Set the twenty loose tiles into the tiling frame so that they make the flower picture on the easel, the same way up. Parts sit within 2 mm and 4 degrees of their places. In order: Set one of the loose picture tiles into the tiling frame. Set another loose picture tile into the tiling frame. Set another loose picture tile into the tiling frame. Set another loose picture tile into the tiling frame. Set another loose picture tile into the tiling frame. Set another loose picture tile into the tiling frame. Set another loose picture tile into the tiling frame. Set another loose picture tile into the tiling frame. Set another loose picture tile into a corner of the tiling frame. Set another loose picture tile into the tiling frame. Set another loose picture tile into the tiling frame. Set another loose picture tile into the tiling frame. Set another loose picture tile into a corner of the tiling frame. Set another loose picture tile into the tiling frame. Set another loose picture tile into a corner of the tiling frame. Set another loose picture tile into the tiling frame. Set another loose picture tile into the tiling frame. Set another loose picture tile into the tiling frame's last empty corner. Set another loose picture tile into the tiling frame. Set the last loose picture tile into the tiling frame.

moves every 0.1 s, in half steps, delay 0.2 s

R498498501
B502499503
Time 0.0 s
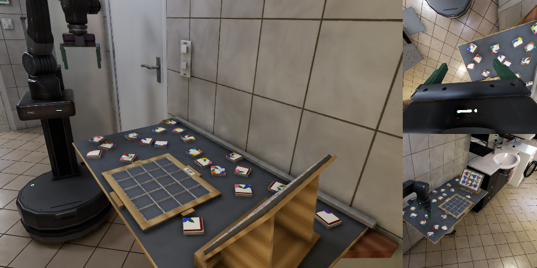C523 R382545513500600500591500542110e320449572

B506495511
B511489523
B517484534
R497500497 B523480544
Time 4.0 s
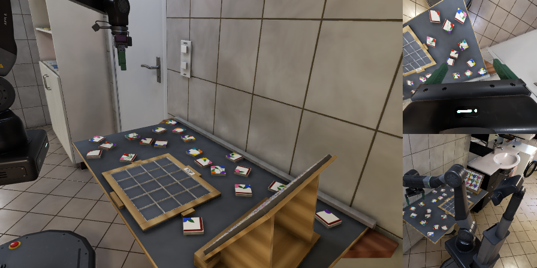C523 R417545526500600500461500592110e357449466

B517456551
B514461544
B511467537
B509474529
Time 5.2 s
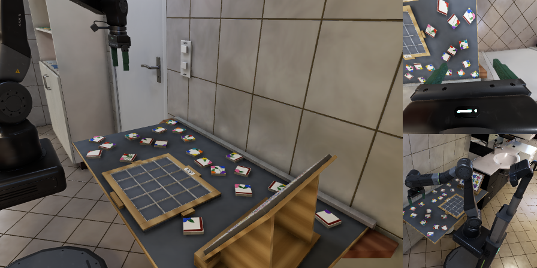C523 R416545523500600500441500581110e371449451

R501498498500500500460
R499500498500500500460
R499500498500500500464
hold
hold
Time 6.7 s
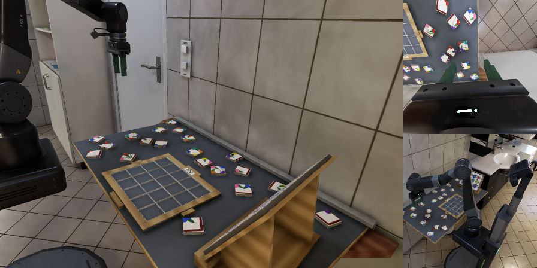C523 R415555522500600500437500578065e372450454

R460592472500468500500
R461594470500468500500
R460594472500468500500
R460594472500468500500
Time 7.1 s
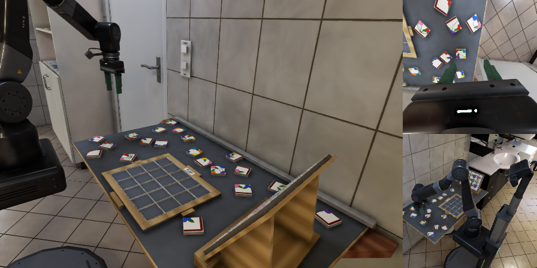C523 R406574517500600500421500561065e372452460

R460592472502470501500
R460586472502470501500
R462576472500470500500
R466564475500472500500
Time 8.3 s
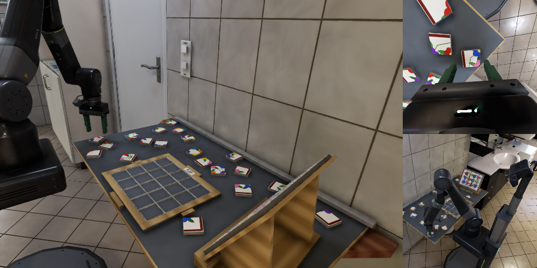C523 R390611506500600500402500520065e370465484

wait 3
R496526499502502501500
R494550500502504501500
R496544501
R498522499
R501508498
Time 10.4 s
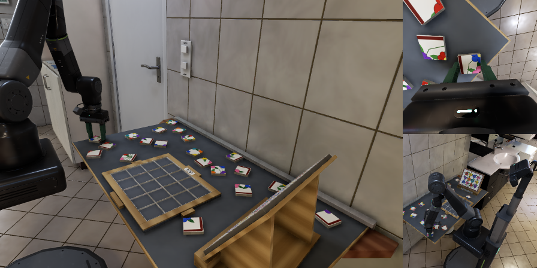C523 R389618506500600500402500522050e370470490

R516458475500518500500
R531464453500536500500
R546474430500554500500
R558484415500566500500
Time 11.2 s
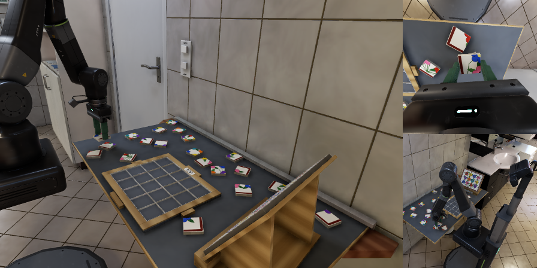C523 R406607481499600501440499580050e384459470

R566500403499578498500
R566500403499578498500
R564500402498576499500
R564500402498576499500
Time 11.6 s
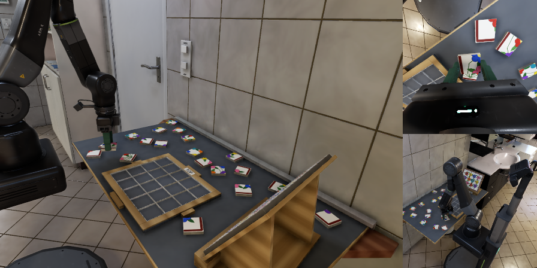C523 R420607459500600501495499600050e398459459

R566504403498576499500
R566510403498576499500
R561518407498572499500
R553524418499564498500
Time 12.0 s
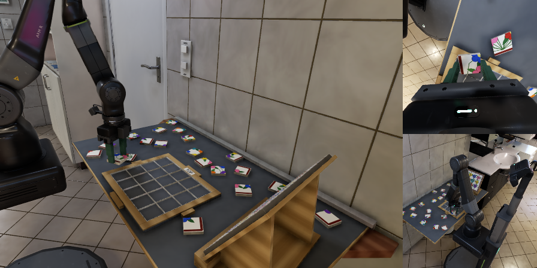C523 R434608438499600500551500586050e411460445

R540526441499548498500
R524520467498526499500
R510512486500512500500
hold
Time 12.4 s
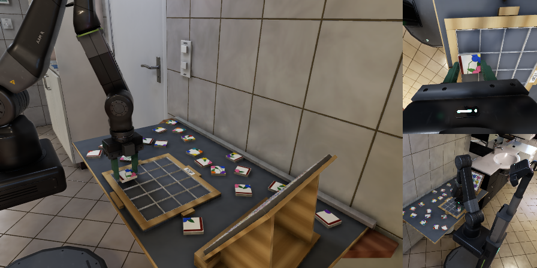C523 R443613424500600500578500562050e422465436

hold
R498498499
hold
R498504499
R498512499
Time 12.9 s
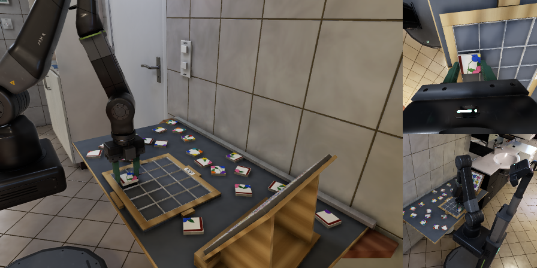C523 R444614424500600501580500560050e423466435

R498516499
R498516501
R498510501
hold
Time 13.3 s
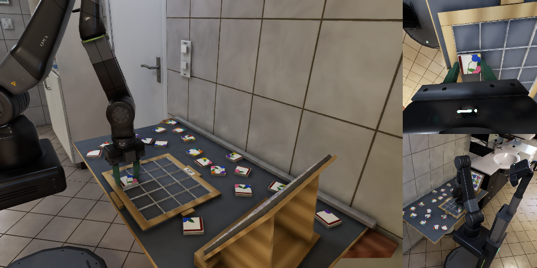C523 R444617423500600501580500560050e426468436

hold
R498500499
R498500499500500500515
hold
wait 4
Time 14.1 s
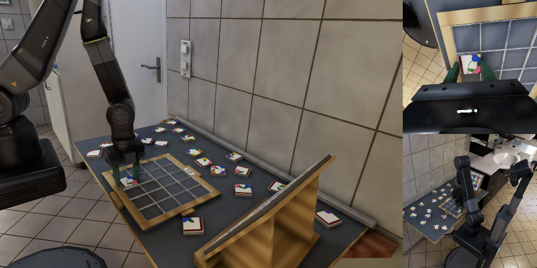C523 R444618424500600500580500560059e427469436

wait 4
R496500501
hold
hold
hold
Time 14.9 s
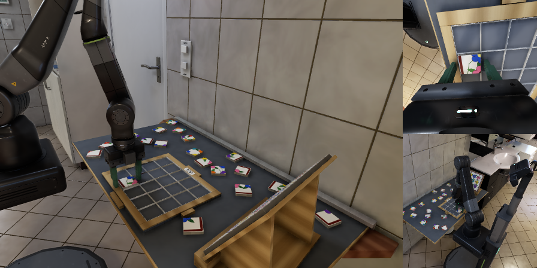C523 R443618424500600500580500560065e427469436

R498484501
R499470504
R505464512
R512464524500502500500
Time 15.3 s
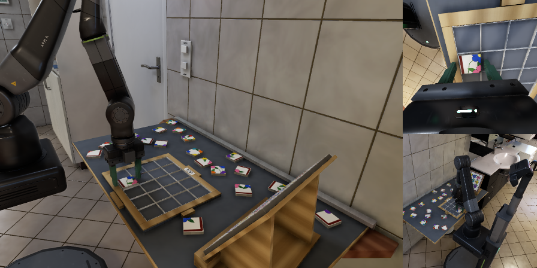C523 R443615424500600500580500560065e424466436

R524468553500504500500
R536476577500506500500
R543484594500506500500
R547492603500506500500
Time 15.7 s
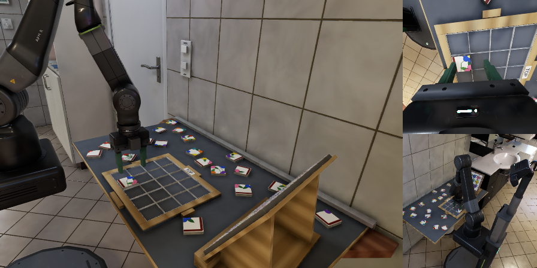C523 R449608435500600500581500558065e417463441

R550498606500508500500
R550498606500508500500
R549498604501508498500
R549498604502506499500
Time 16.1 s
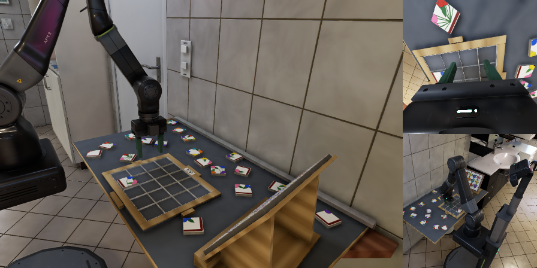C523 R460607458499600499584501554065e417467453

R549500604502506501500
R549500604502508501500
R551500604501508498500
R551500604501506498500
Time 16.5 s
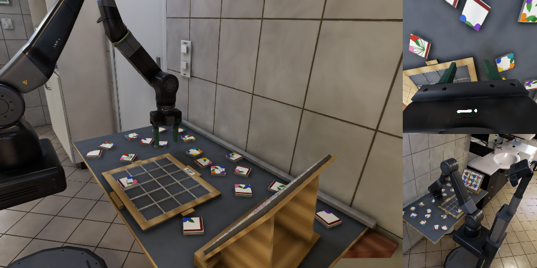C523 R471607482499600500587501549065e420473465

R549508604502506501500
R547518601502508501500
R544526590501508498500
R536528575501506498500
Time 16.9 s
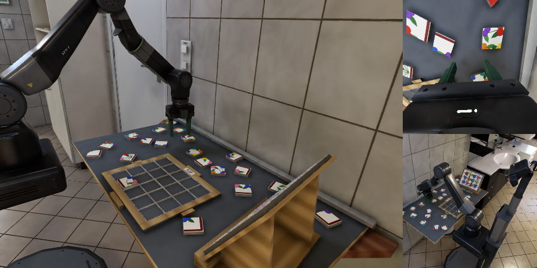C523 R483610505499600500590501544065e425485476

R523522549
R510516524
R502506507
hold
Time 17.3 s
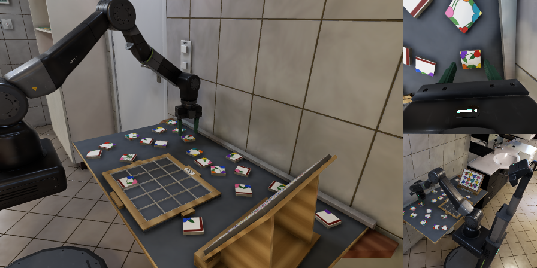C523 R489615517500600500591500541065e428495483

hold
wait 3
R501498496
hold
hold
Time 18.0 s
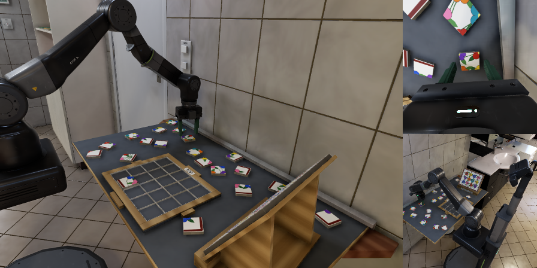C523 R489615517500600500591500541065e428495483

hold
R496510499
R496522499
R498522499
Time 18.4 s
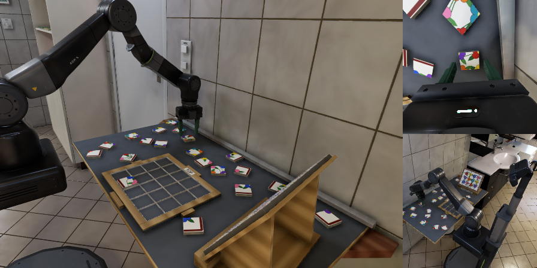C523 R489615517500600500591500541065e428495484

R500516500
R499508498
R499502498
hold
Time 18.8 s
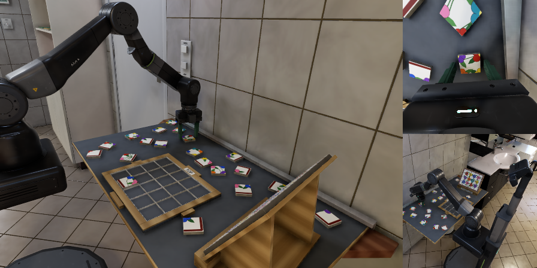C523 R489620517500600500591500541065e429498485

hold
R498498499500500500482
hold
hold
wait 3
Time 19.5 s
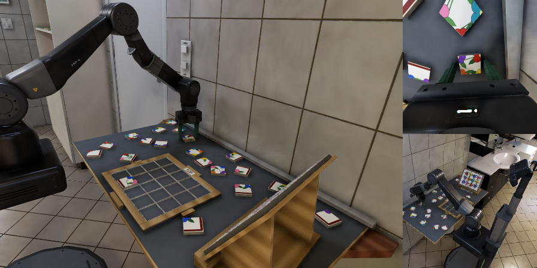C523 R489620517500600500591500541051e429498485

R499490498
R499476498500500500495
R499464496
R496456491500498500500
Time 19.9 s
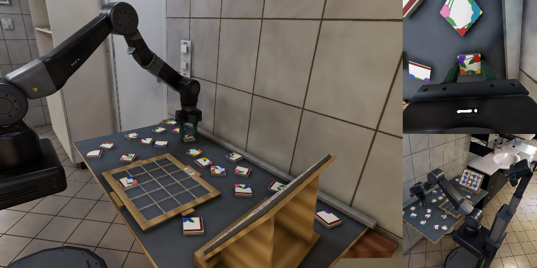C523 R489618517500600500591500541050e429496484

R490456470500496500500
R482464441500496500500
R473472413500494500500
R467482392500492500500
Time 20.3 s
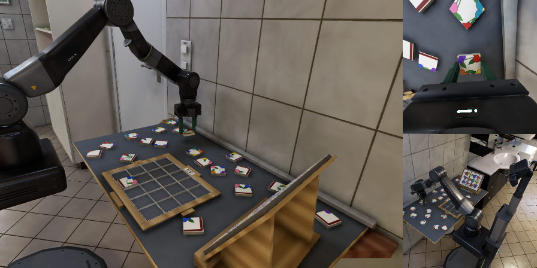C523 R487609510500600500590500543050e426488479

R464490381500490500500
R463496379500490500500
R463498379499490502500
R463500377499490502500
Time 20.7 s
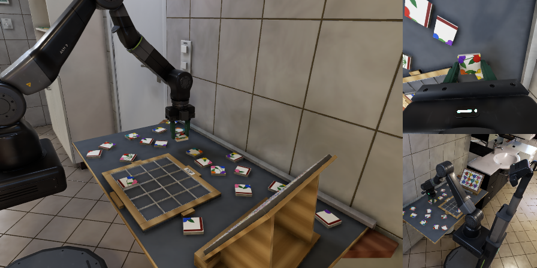C523 R479607485500600501587499550050e423476466

R463504377498490499500
R461510378498490499500
R464516387500490500500
R469522401500492500500
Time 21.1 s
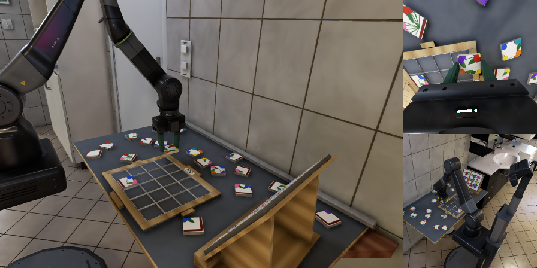C523 R471609457500600500583500556050e423470452

R476524426498494499500
R486518456
R493510481
hold
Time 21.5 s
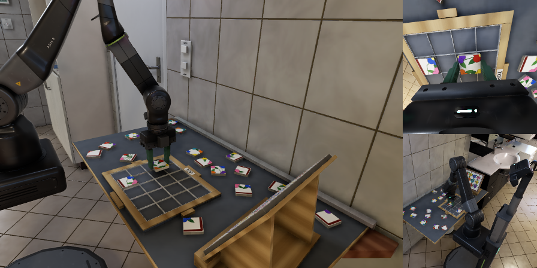C523 R466613441500600500580500560050e427471445

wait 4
R498498501
hold
hold
hold
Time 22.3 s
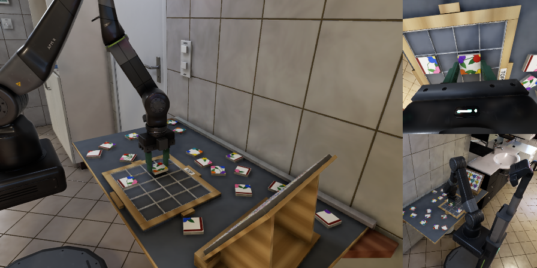C523 R465614440500600500580500560050e427471445

R498508499
R498518499
R498518499
R498512499
R498506499500498500500
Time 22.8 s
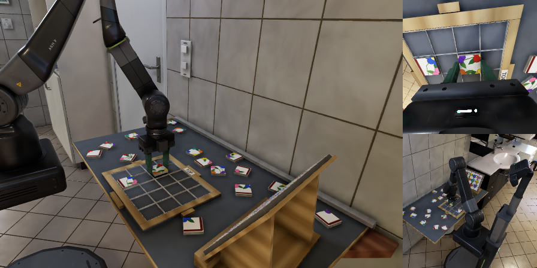C523 R465617440500600500580500560050e430473445

hold
R498500499
hold
R498500499500500500515
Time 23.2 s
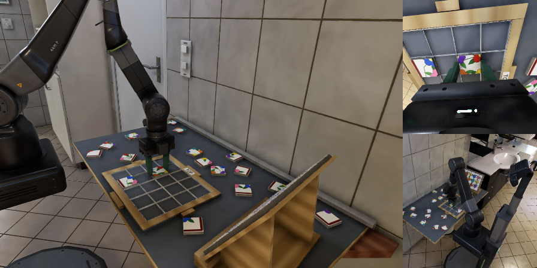C523 R465618440500600500579500561050e430474446

hold
hold
hold
R498496499
R498484499
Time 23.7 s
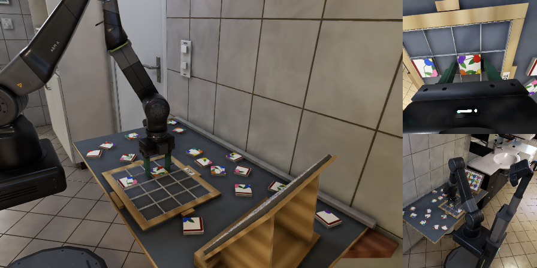C523 R465618440500600500579500561065e430474446

R500472500
R507464504
R519462512500502500500
R542468527
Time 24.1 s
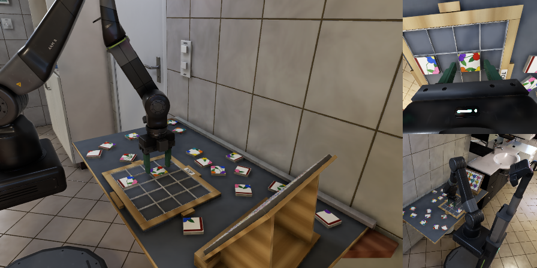C523 R466613441500600500579500561065e427471445

R565474540500502500500
R580488546500504500500
R585500550500504500500
R589516551500504500500
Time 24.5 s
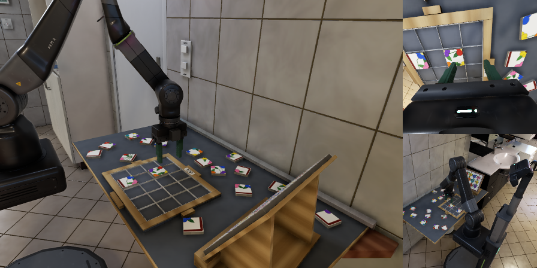C523 R480608448500600500581500559065e428472447

R587526551501504498500
R576534545
R564534538501502498500
R541526524
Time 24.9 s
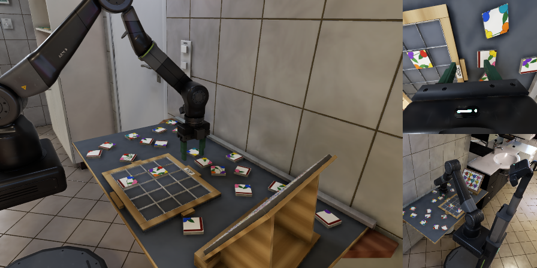C523 R499613459500600500582500557065e439485453

R519518512
R505516504
R499516502
R498510501
